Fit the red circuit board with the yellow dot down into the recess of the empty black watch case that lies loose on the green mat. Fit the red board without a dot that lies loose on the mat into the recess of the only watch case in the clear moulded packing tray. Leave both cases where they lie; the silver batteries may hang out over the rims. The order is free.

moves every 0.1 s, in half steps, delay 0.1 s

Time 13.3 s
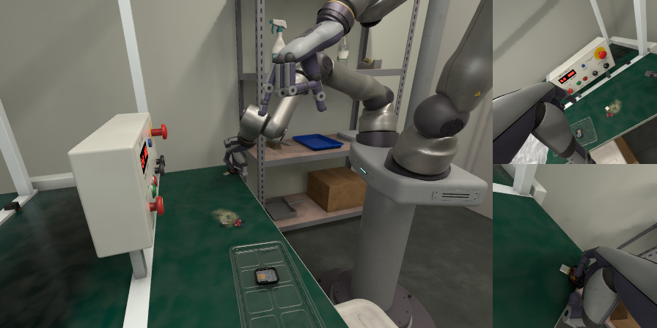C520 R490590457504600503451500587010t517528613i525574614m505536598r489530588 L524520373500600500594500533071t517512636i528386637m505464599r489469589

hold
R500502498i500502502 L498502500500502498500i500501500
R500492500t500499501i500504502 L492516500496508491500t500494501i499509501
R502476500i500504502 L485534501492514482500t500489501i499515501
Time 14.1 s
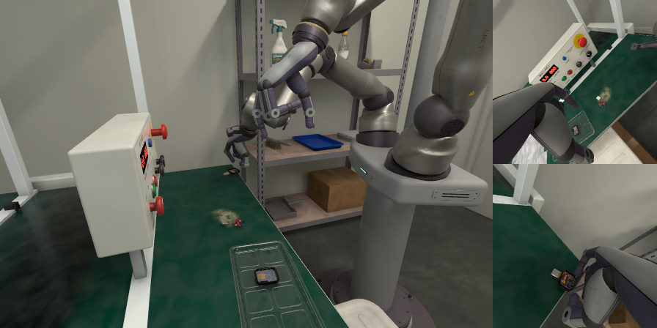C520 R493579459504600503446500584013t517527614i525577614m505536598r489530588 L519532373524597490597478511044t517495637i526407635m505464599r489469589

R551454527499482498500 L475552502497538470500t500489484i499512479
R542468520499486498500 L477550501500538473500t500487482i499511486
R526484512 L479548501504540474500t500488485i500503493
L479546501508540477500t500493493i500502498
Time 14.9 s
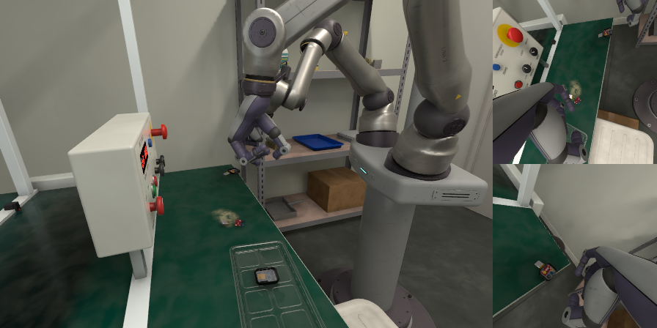C520 R502572464505600502437502578013t517526614i525576614m506536598r489530588 L511551374544587477576450458016t517476615i526422614m505464599r489469588

L481546502522544493500t500496499i500504499m500501497r500501498
L481546502523542497500t500501499i500498501m500500502r500500502
L479546501524542502500t500501500
L479548501526542504500t500502500
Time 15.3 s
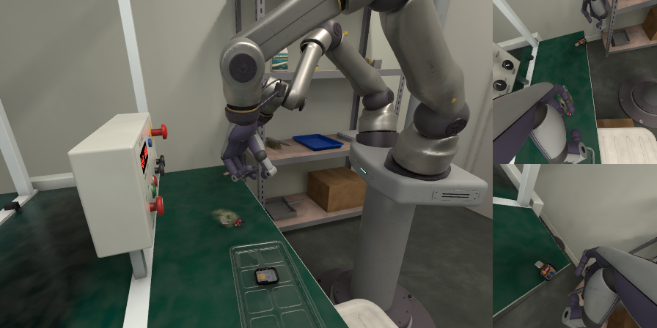C520 R502572463505600502437502578013t517526614i525576614m505536598r489530588 L506561374540589478556457429012t517473614i525425613m505464597r489470587

L479550501529542507500
L479550503530542511500
L479550503529538517500
L477554503530536520500
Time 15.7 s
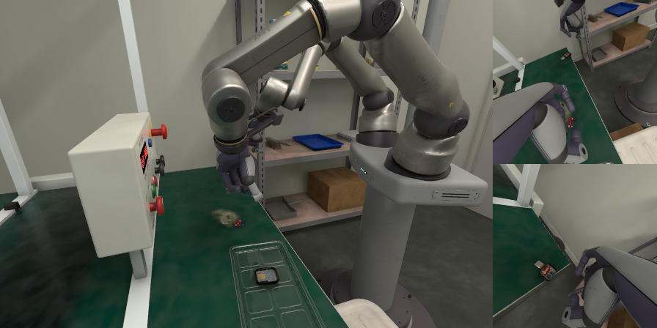C520 R502572463505600502437502578013t517526614i525576614m506536598r489530588 L500573376526596489530481406014t517474614i525423614m505464598r489470588

L471556501528532521500
L467556502523528522500
L475536502513516515500
L483518502
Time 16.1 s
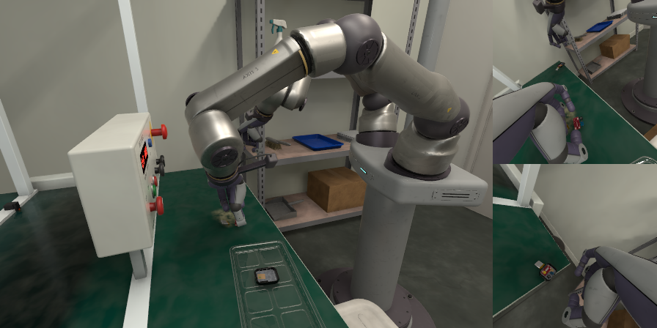C520 R502572463505600502437502578013t517526614i525576614m505536598r489530588 L494583377512599501513500401014t517474614i525423614m506464598r489470588

L491506502
L496504501
hold
hold
hold
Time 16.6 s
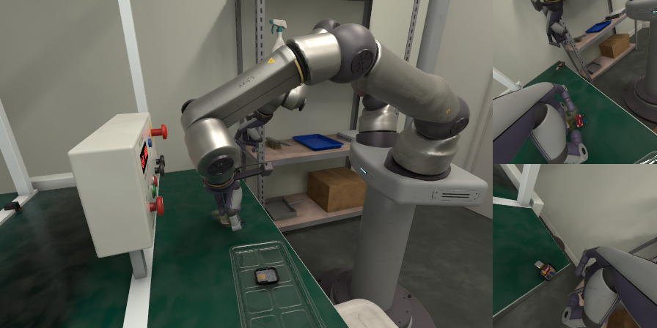C520 R502572463505600502437502578013t517526614i525576614m506536598r489530588 L492584377511599501512500401014t517474614i525423614m506464598r489470588

L499510514
L498522526
L499530522500502500500
L500530508
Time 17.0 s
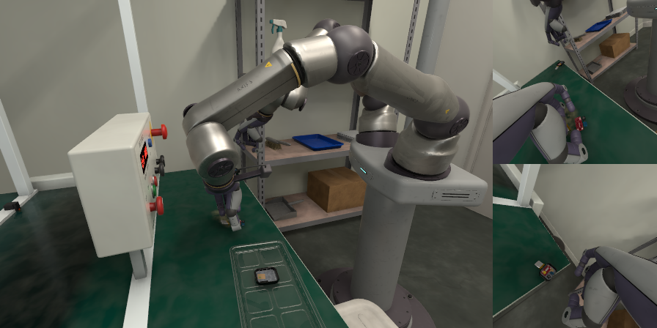C520 R502572463505600502437502578013t517526614i525576614m505536598r489530588 L492588381511599501512500401014t517474614i525423614m506464598r489470588

L500526500
L500520498
L500516500
L500518500
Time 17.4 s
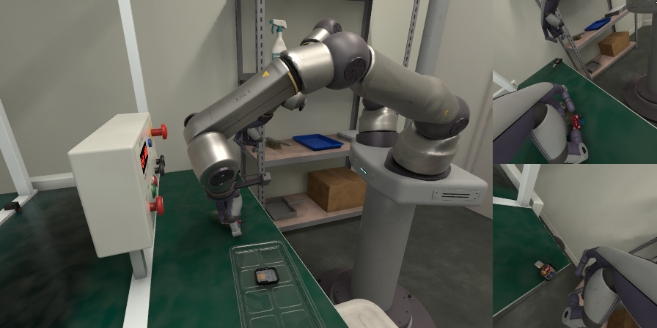C520 R502572463505600502437502578013t517526614i525576614m506536598r489530588 L491591380510599501512500401014t518473614i525423614m506464598r489470588

hold
Lt498502501
hold
Li500499501
Lt499498500i500502501
Lt499495499i500504500
Li500505500
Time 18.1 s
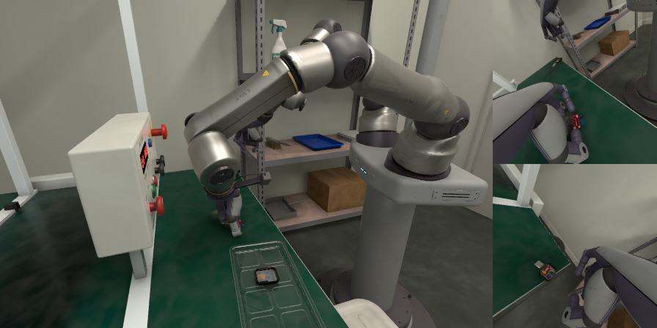C520 R502572464505600502437502578013t517526614i525576614m506536598r489530588 L491591380510599500512499401013t518473614i525424614m506464598r489470588

hold
Lt499495500i500504501
Li500504501
Li500504501
Li500504501
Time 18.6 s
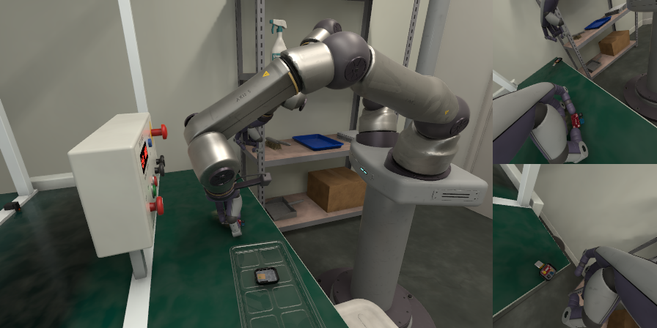C520 R502572464505600502437502578013t517526614i525576614m506536598r489530588 L491591380510600500512499401009t518472613i525429613m506464598r489470588

L501516502502500499500t499495500i500504501
L501516502t499500500i500500501
Lt500497499i500501499m500500498r500500498
Li500502499m500502495r500502495
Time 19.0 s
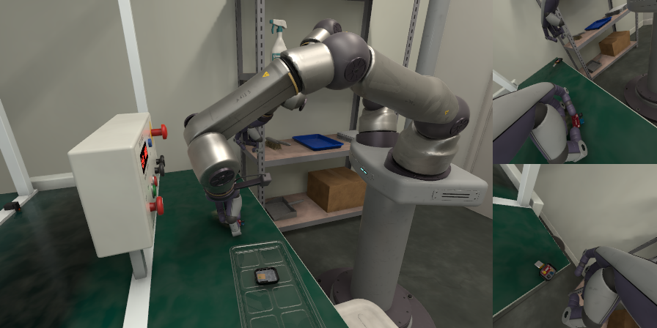C520 R502572464505600502437502578013t517526614i525576614m506536598r489530588 L491591380510599501512500401007t518471613i525432614m506464598r489470588

Lm500502495
Lm500502495r500501495
Lt499498500m500502495r500501495
Lm500502495r500501495
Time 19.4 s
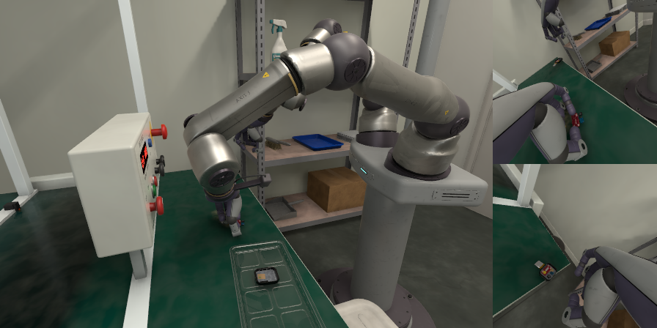C520 R502572463505600502437502578013t517526614i525576614m505536598r489530588 L491591380510599501512500401005t518469612i525431613m506466593r489471583

Lm500502495r500501495
Lm500501495r500501495
hold
Lm500500497r500500497
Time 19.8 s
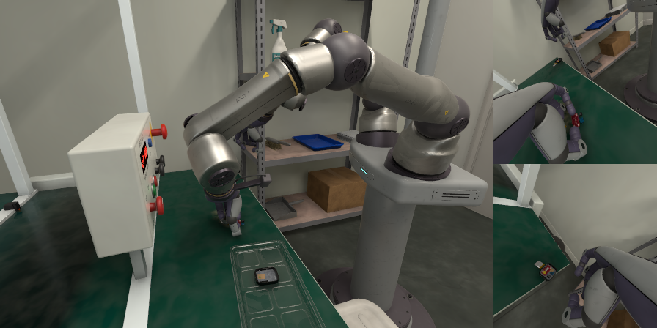C520 R502572463505600502437502578013t517526614i525576614m506536598r489530588 L491591380510599501512500401003t518469612i525431613m506468586r489473576

Lm500500497r500499498
L503512505
L503506505
L501498504
L501488504
L500468502500496500500r500500499
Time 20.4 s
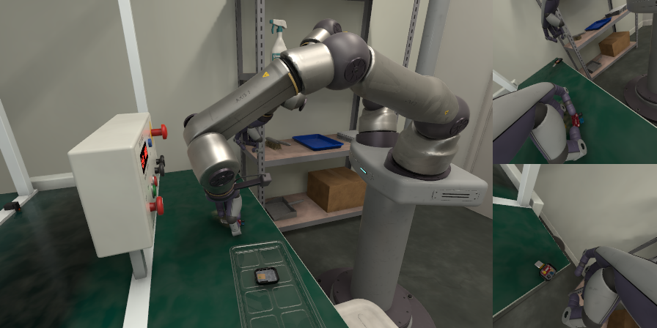C520 R502572464505600502437502578013t517526614i525576614m505536598r489530588 L491591381511599501512500401003t518469613i525431614m505468582r489472573

L500448500500490500500t500498499i500505498
L503442486500478500500
L509444469500464498500
L514462452499456498500
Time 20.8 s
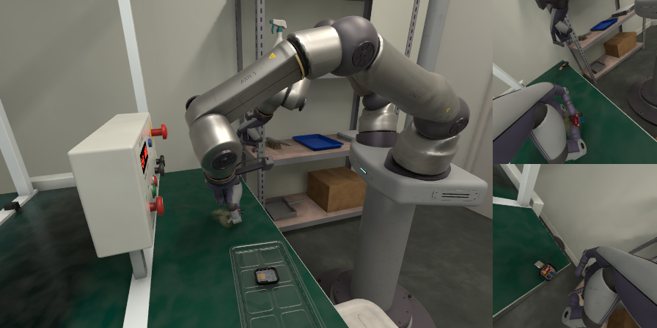C520 R502572463505600502437502578013t517526614i525576614m505536598r489530588 L492582380510599502520500402003t518468613i525431615m505468582r489472572

L516486444499454498500
L517498438498450500500
L518500443498452500500
L517500445498454500500
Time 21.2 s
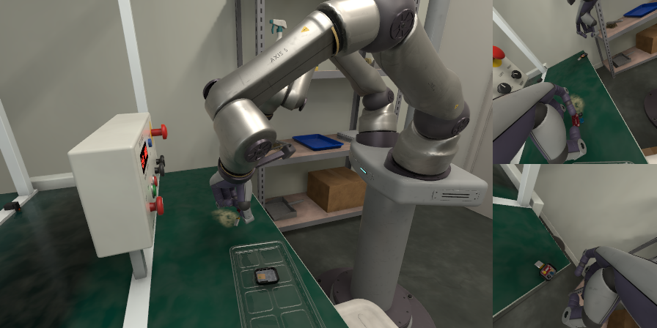C520 R502572463505600502437502578013t517526614i525576614m506536598r489530588 L495577368511599505553499415003t518468613i525431615m505468582r489472572

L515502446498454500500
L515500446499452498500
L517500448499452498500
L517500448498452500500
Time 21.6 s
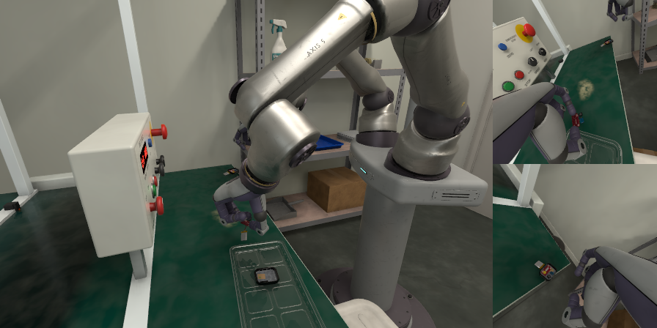C520 R502572463505600502437502578013t517526614i525576614m505536598r489530588 L498577357510599508579497438003t518468613i525431615m506468582r489472572

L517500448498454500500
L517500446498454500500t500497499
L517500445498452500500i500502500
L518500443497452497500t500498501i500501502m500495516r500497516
